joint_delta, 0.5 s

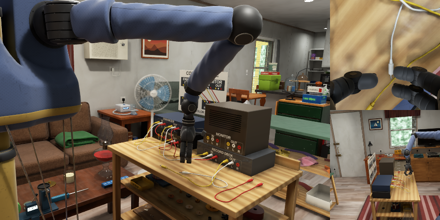R joints 95 59 -128 116 -59 -12 -65, 581 -399 863, -1 0 -100, -88 -48 1, 22, tips 0 -23 158, 15 22 160, -15 22 160. Torso joints 832. Base. Camera -414 -1041 1319, 77 61 -18, 62 -78 3

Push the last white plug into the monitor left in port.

R471514511495514477458500i500501500m500499500 T485 B500500500
